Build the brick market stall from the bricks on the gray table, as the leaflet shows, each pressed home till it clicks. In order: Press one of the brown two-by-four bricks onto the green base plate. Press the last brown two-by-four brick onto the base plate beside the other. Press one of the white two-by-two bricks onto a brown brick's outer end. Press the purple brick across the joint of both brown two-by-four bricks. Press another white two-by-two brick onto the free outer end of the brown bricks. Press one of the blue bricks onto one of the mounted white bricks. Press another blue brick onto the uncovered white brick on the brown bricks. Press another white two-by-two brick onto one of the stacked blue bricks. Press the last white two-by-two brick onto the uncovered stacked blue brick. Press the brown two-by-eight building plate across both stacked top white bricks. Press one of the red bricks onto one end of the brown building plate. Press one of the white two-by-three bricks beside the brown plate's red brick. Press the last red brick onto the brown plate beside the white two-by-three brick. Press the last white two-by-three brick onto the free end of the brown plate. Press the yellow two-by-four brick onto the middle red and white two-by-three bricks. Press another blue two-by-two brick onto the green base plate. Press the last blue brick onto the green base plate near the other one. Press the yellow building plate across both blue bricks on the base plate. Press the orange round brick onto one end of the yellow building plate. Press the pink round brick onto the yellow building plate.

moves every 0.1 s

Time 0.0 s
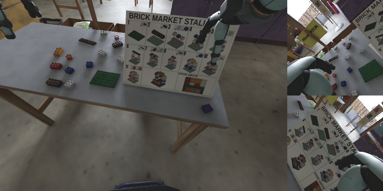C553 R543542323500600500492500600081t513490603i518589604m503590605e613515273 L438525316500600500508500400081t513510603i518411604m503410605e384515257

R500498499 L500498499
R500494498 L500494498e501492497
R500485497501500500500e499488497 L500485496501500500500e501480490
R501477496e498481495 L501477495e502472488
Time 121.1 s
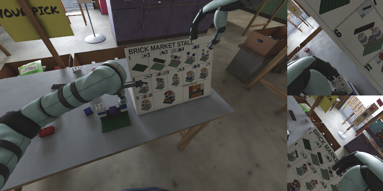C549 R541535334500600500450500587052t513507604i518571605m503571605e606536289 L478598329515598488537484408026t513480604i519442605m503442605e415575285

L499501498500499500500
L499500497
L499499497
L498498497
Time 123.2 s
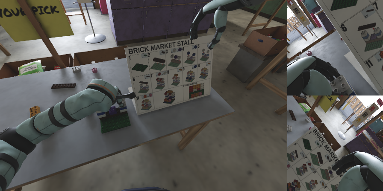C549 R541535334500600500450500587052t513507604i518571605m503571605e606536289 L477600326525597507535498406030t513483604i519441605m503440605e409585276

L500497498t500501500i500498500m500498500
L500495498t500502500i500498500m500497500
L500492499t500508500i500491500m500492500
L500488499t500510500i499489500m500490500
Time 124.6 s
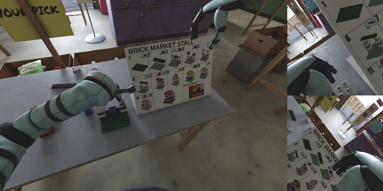C549 R541535334500600500450500587052t513507604i518571605m503571605e606535289 L477594327524597507535498406053t513497605i516422606m504442600e410581279

Lt500513498i497489498m501521464
Lm500508476
Lm501502490
Lm501501496
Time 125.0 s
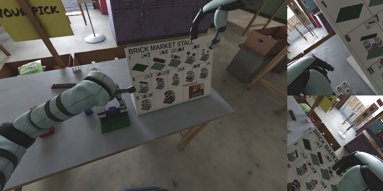C549 R541535334500600500450500587052t513507604i518571605m503571605e606535289 L477594327524597507535498406060t512510603i513411604m505463564e410581279

hold
L496492500t500492500i499505501m500500499
L491482503500501501500t500488496i499510498
L479480509499502502500t500485490i500513493
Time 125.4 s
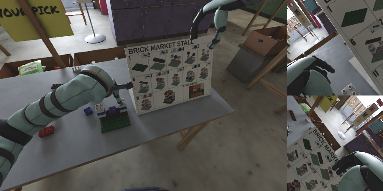C549 R541535334500600500450500587052t513507604i518571605m503571605e606535289 L474589328523597507534498406046t513500602i512420604m505464563e408579280

L464485516499503503500t500488488i500513487e482496491
L453494521499504503500t500494497i500504498
L448501524498504504500t500492499i501508498m500500498
L447504524498504504500t500498497i500502496m500499500
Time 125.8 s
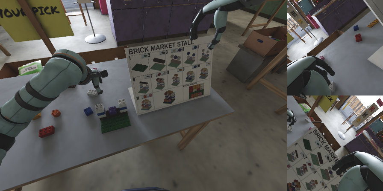C549 R541535334500600500450500587052t513507604i518571605m503571605e607536289 L453588338519598502529497404029t513489595i513432597m505464562e399578274

L448504524499504504500t500497499i500504498m500500499
L448504524500504504500t501492498i501508498m500500498
L448504524500504505500t500502498i500499497m500500501e492501492
L448505524499505505500t500499499i500500499m500500501e495500496
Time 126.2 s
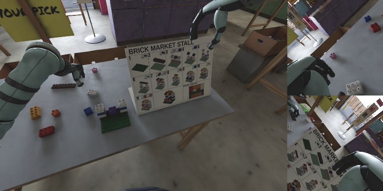C549 R541535334500600500450500587052t513507604i518571605m503571605e607536289 L429590349513599499522496403025t513486592i513435592m505463561e393577269

L449507524499505505500t500502498i500498498
L449510524500504505500t500503499i500497499
L450513523500504505500
L452517522499504504500
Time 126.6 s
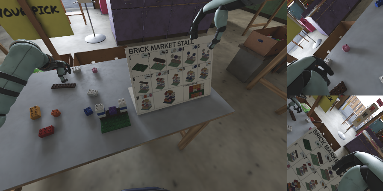C549 R541535334500600500450500587052t513507604i518571605m503571605e607535289 L406596359507600496515495401029t513489591i513432591m505463562e392575269

L454522521500504504500
L460526519500503504500
L468529515500502504500
L480528510501502503500
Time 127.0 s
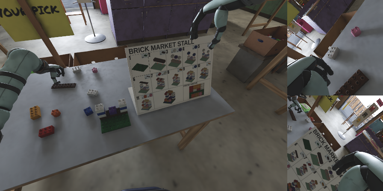C549 R541535334500600500450500587052t513507604i518571605m503571605e607535289 L389609367503600494511494401030t513490591i513431591m505463562e395573273

L490524505501501502500
L497515501
L501506499
hold
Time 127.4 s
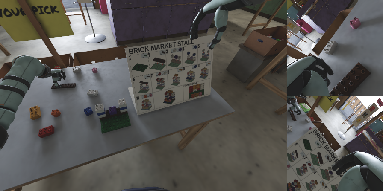C549 R541535334500600500450500587052t513507604i518571605m503571605e607535289 L387615368501600495510495401030t513490591i513431591m505463562e397575274

hold
hold
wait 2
L501497498
hold
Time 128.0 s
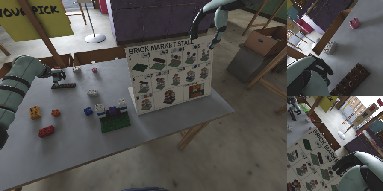C549 R541535334500600500450500587052t513507604i518571605m503571605e607535289 L387614368501600495510495401030t513490591i513431591m505463562e397575274

L501498499
hold
hold
L501505498
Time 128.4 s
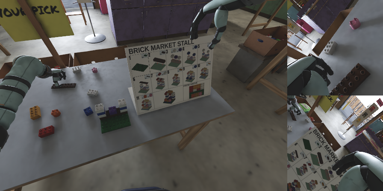C549 R541535334500600500450500587052t513507604i518571605m503571605e607535289 L387615368501600495510495401030t513490591i513431591m505463562e397575274

L501511498
L501510498
L501507498500500501500
L501505498
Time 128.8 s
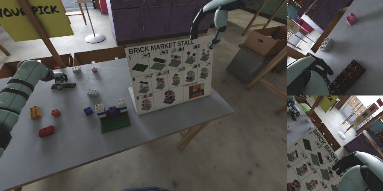C549 R541535334500600500450500587052t513507604i518571605m503571605e607535289 L388620368500600495510495401030t513490591i513431591m505463562e398576274

L500504498
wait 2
Li499500500
hold
Lt500495499i500505500
Lt500495500
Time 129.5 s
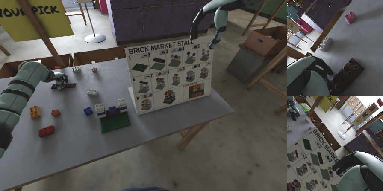C549 R541535334500600500450500587052t513507604i518571605m503571605e607535289 L387621368500600495510495401029t513489591i513432591m505463562e398577274

Lt500495500i500505500
Li501505500
Lt501498500i501505501
Li501505501
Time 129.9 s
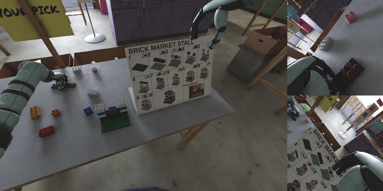C549 R541535334500600500450500587052t513507604i518571605m503571605e607535289 L387621368500600495510495401020t513484591i514439591m505463562e398577274

Lt500498500i500505500
Lt500497500i500505500
L501499499t500500499i500501500
Lt500498499i500503499m500500499
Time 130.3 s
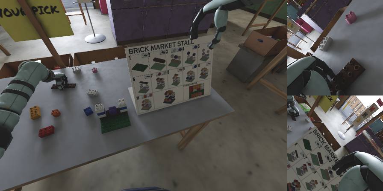C549 R541535334500600500450500587052t513507604i518571605m503571605e607535289 L387621368500600495510495401017t514483591i514442592m505463562e398577274

Lt500497499m500500497
Lt501496499i501504498
Li501505498m500500497
Lt500497499m500500497
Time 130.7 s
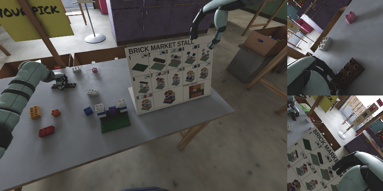C549 R541535334500600500450500587052t513507604i518571605m503571605e607535289 L387621368500600495510495401017t514482590i514442592m505463559e398577274

hold
hold
L500497498m500500498
L500494498
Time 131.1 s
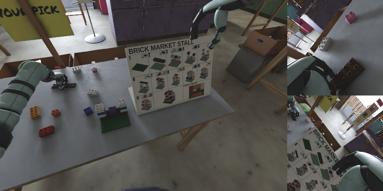C549 R541535334500600500450500587052t513507604i518571605m503571605e607535289 L387621368500600495510495401016t514482591i514442592m505463556e398577274

L500490499
L501487499
L505481500
L511474501500499499500
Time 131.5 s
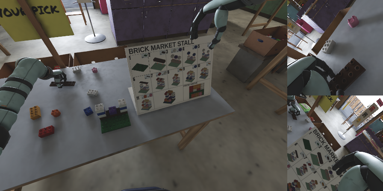C549 R541535334500600500450500587052t513507604i518571605m503571605e607535289 L388615368500600495510495401016t514481591i514442592m505463555e398575274

L520469500500499498500
L530466497500499498500
L539468492499498497500
L545473488499498497500
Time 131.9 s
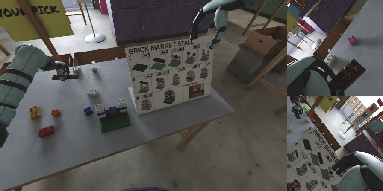C549 R541535334500600500450500587052t513507604i518571605m503571605e607535289 L398604368503600495512495401016t514481591i514442592m505463555e397574275

L548478486498498497500
L549482485497499497500
L549486485496500497500
L545488485495501498500
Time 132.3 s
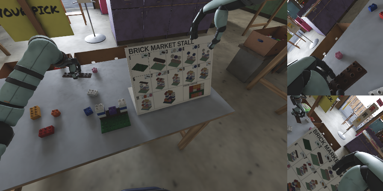C549 R541535334500600500450500587052t513507604i518571605m503571605e607535289 L422594362507599492514491401016t514481591i514442592m505463555e400575276

L538490487495501498500
L531493490496501499500
L518496494497501499500
hold
